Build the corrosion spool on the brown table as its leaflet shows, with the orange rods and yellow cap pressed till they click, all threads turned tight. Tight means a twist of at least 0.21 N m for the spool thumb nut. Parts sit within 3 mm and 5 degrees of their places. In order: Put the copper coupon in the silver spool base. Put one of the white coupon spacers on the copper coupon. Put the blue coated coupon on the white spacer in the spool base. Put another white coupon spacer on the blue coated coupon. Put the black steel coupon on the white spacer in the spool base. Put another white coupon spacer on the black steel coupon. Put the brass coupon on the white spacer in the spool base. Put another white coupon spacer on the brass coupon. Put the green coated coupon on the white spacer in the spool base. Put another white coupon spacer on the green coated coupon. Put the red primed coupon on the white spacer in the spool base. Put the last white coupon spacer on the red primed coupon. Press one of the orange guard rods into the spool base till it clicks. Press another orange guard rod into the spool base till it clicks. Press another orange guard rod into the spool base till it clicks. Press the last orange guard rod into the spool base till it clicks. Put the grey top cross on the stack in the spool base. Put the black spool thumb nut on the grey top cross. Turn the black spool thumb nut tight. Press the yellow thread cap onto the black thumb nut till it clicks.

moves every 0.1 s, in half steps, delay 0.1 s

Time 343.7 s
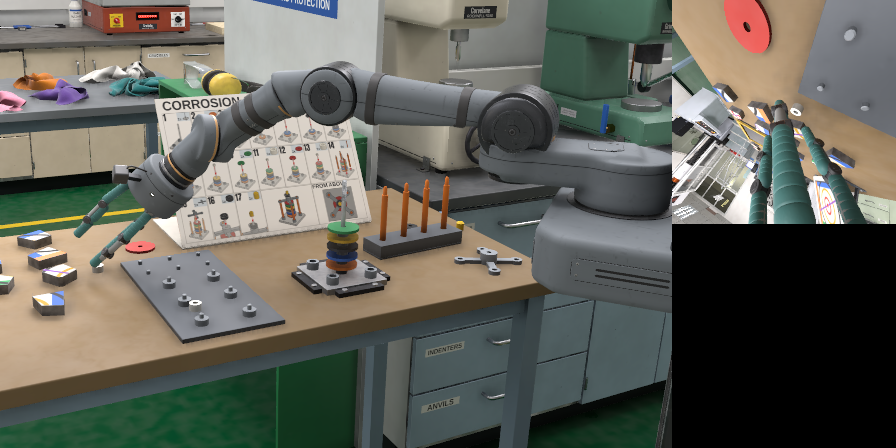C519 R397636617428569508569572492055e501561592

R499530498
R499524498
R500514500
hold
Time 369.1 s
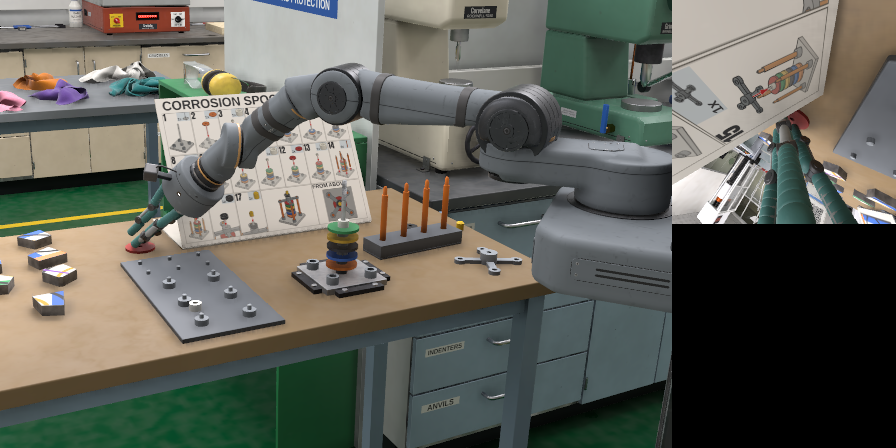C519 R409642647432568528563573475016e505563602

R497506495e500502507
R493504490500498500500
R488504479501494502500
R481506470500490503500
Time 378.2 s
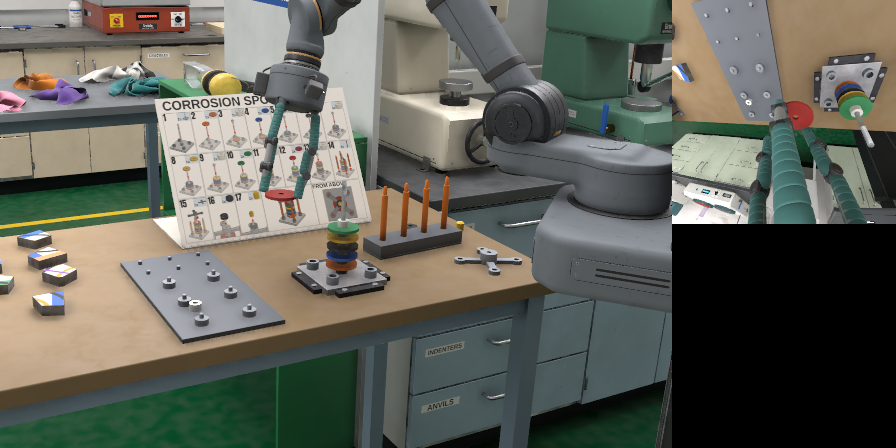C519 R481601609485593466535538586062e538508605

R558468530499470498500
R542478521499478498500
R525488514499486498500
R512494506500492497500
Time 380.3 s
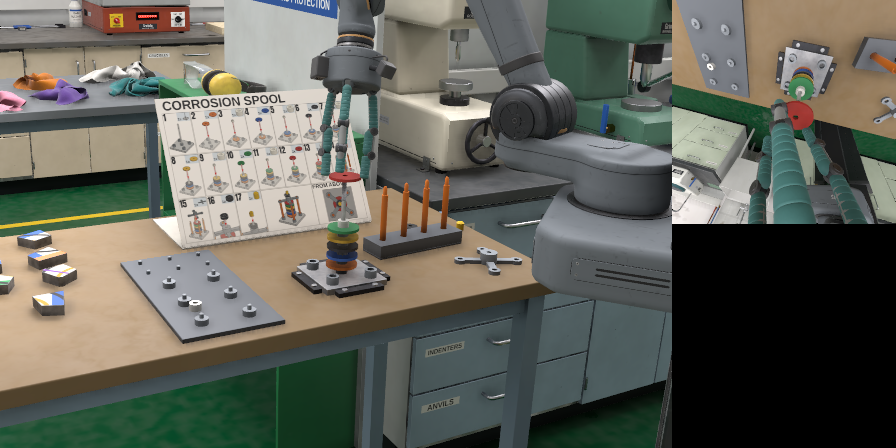C519 R506597613494593463516537591062e551502606

R499510498
R500514500
R500528500
R500546500
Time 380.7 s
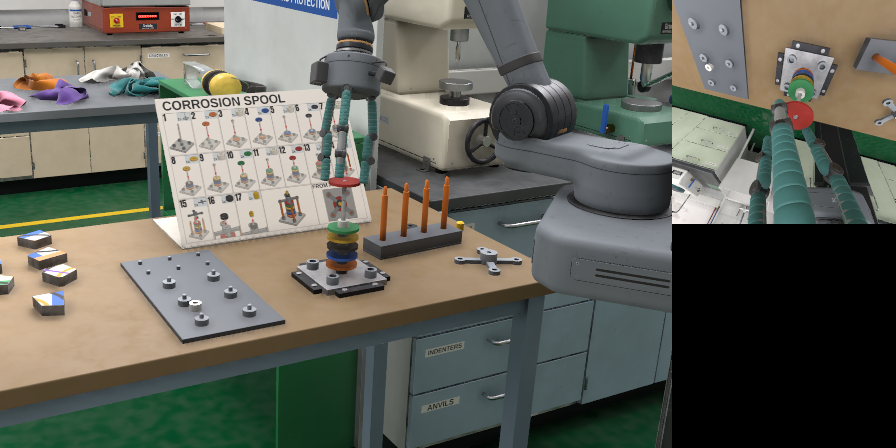C519 R506599612494593463516537591062e550503607

R500560500
R501564502
R501552502
R501534502
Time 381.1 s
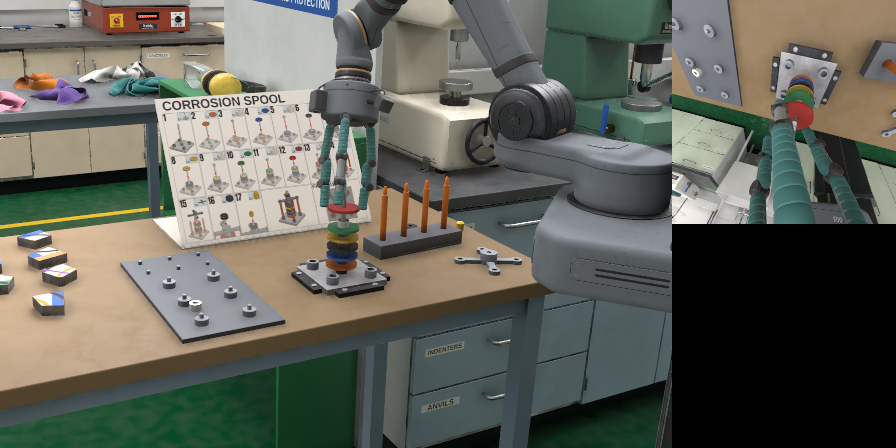C519 R506613612494593463516538591062e545507611

R500514500
R502504499
hold
hold
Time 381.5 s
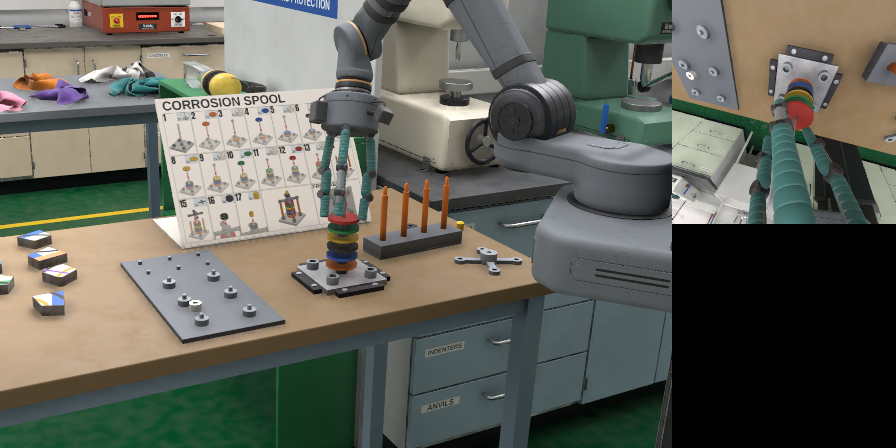C519 R506615612494593463516538591062e544508611

R500498500500500500513
hold
R500496500
R500492500
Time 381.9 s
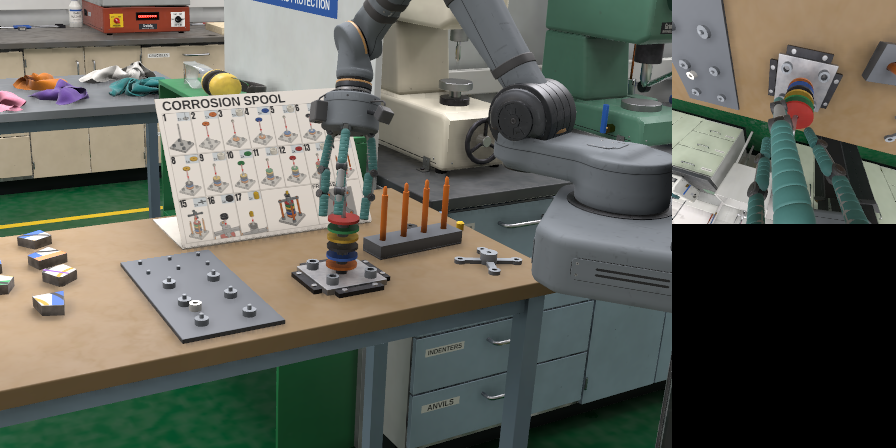C519 R506615612494593463516538591075e544508611

R500472500
R499448498
R492422496503496500500
R485410489504490502500
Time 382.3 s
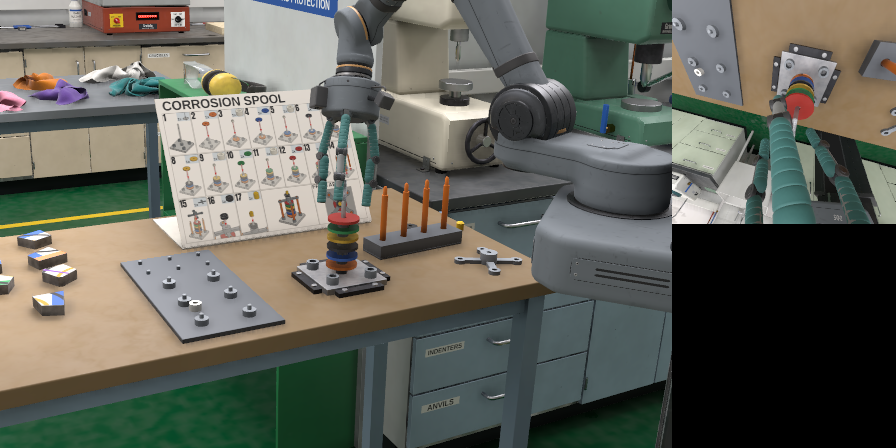C519 R505604612494593464515537592075e548504607

R469428478507478503500
R455460468511470502500
R446496465514466502500
R444522464513464505500
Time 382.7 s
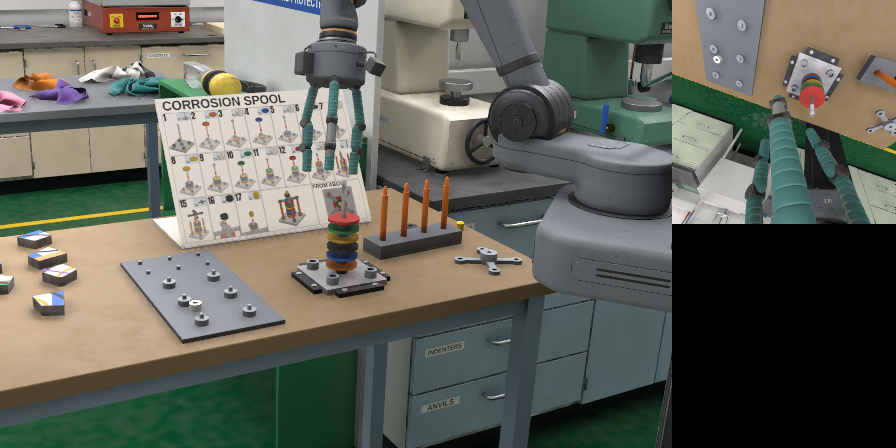C519 R497594607498596471496529596075e545503600

R447534464513464505500
R448536466513466505500
R448536466513466505500
R447536467515466507500
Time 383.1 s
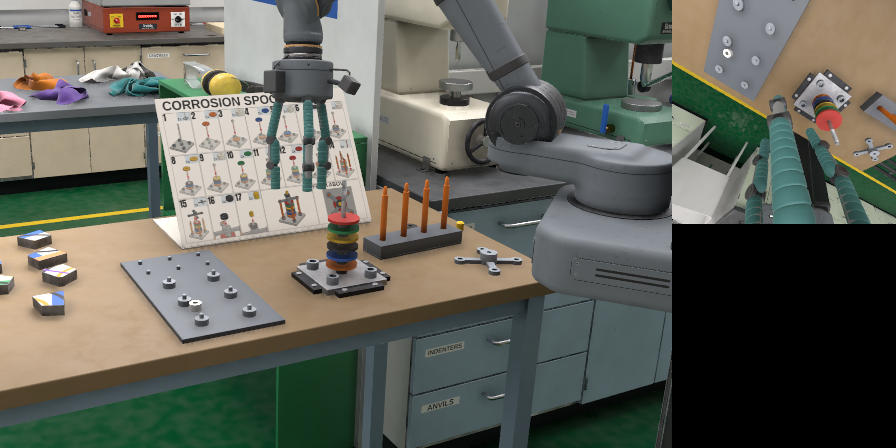C519 R485602599502598480470520593075e534507594

R447536467515466507500
R447538464515466507500
R443544462515466507500
R438550461513466505500
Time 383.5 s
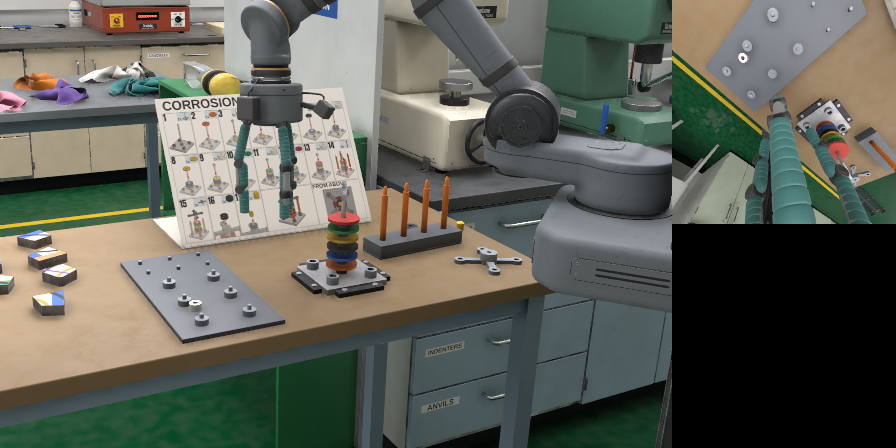C519 R475609593502599490449510586075e527511588

R433558457512470503500
R430566454511476505500
R433572454508484504500
R435572458503490505500
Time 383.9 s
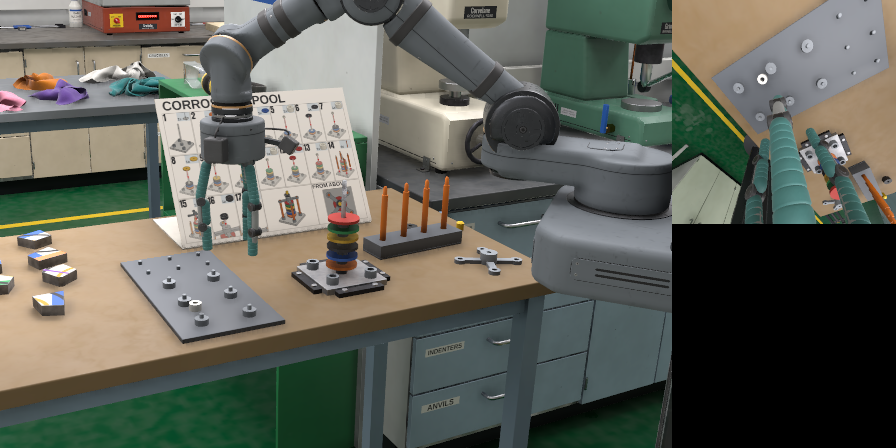C519 R461622583502600498433502574075e514521580

R442570463
R451562469
R464544477
R478526486
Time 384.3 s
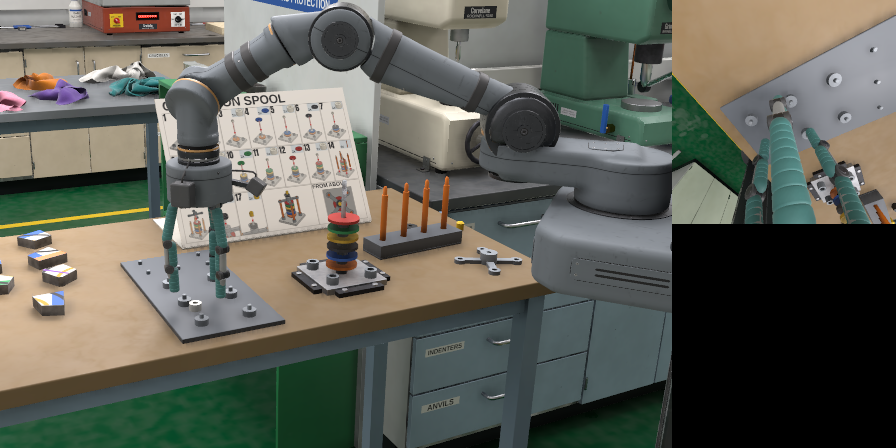C519 R449636575501600499430501571075e503537573

R489510495
R496502501501500502500
hold
hold
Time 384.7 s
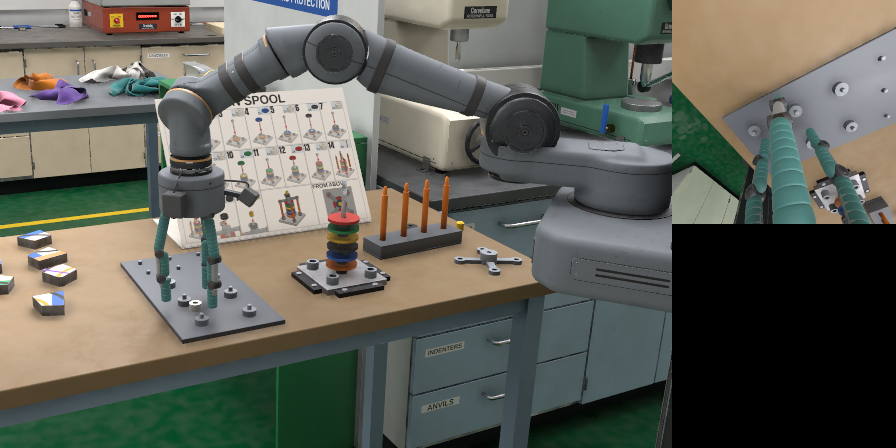C519 R447638574500600500430500572075e501541572

R500498500500500500460
R500500500500500500460
R498514501500500500460
R498528501500500500460
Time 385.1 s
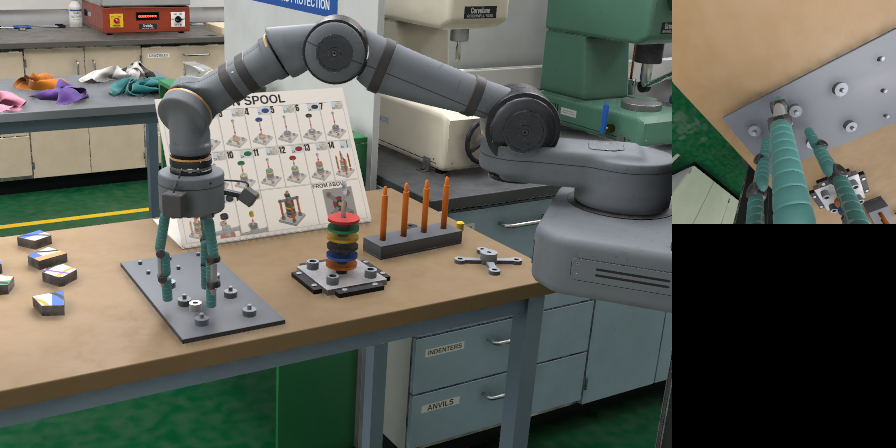C519 R447639574500600500430500572063e500542572

R498524501
hold
hold
hold
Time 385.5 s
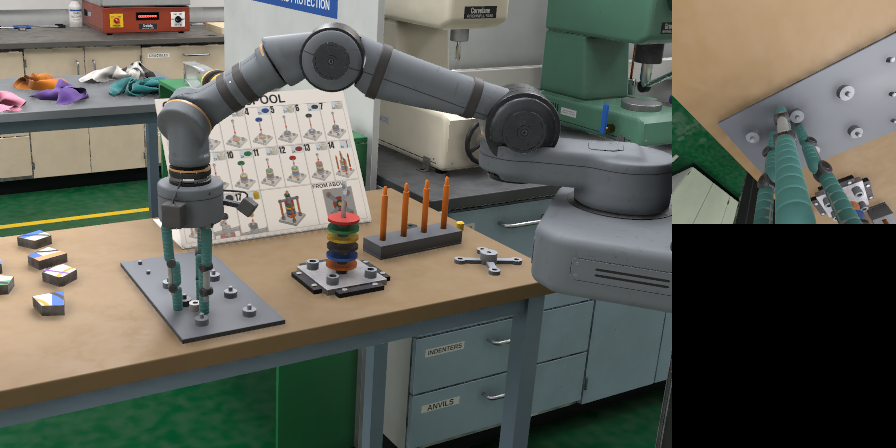C519 R447642574500600500430500572032e500544572

R500500500500500500481
hold
hold
hold
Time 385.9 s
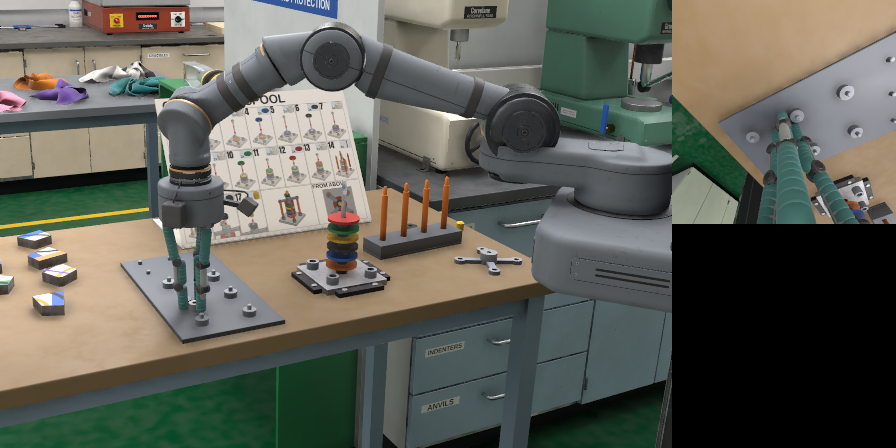C519 R447642574500600500430500572019e500544572

hold
hold
R501496502500500500492
R510478507
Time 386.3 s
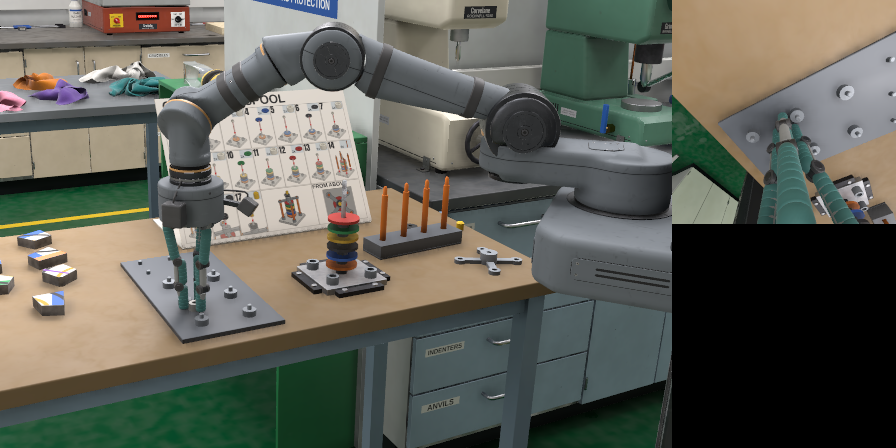C519 R447642575500600500430500572018e500544572

R522458516
R545446532
R565444547
R574444555
